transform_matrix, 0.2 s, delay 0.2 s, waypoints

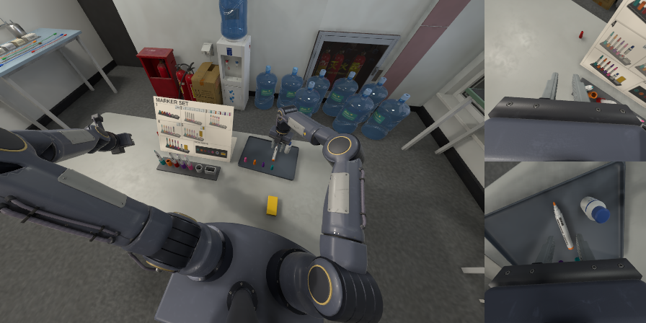R 631 -32 65, -5 2 -100, -31 -95 0, 39. L 371 627 206, 52 33 -79, 54 -84 0, 26. Base. Head 14 56. Camera 42 19 760, 54 13 -83, 24 -97 0
right matrix: 0.951 -0.306 -0.048 0.631 -0.306 -0.952 0.017 -0.032 -0.050 -0.001 -0.999 0.065; gripper: 0.039
left matrix: 0.664 0.539 0.517 0.371 0.428 -0.842 0.329 0.627 0.613 0.003 -0.790 0.206; gripper: 0.026
base: 0.000 0.000 0.000
head: 0.245 0.977

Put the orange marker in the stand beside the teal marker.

right matrix: 0.951 -0.306 -0.048 0.632 -0.306 -0.952 0.016 -0.031 -0.051 -0.001 -0.999 0.037
left matrix: 0.660 0.540 0.523 0.371 0.424 -0.842 0.334 0.627 0.620 0.001 -0.784 0.206
head: 0.243 0.977
